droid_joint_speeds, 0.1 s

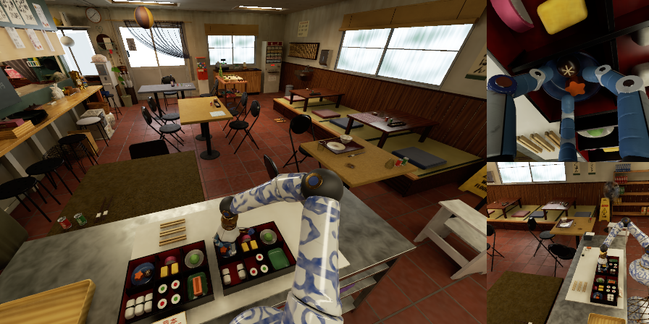R joints 43 55 60 115 -65 47 -74, 491 33 855, 7 6 -100, -61 79 1, 41, tips 0 -29 147, 25 15 147, -24 14 146. Torso joints 553. Base. Camera 24 122 1597, 79 -27 -55, -32 -95 0

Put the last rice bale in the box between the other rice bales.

[0.04, -0.13, 0.22, -0.14, 0.37, 0.34, -0.24, 0.71, 0.000, 0.000, 0.000, 0.000, 0.000, 0.000, 0.000, 0.000, 0.000, -0.001, 0.000, 0.000, 0.00]
